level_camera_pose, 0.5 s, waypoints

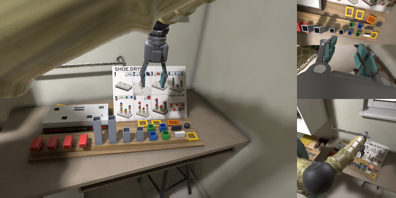R 36 297 642, -1 100 -1, 100 1 4, 62. Camera 633, 3 51 86, 100 -6 0
R509574411499600499600501504062

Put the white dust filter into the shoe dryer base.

R543602406500600500598501518062
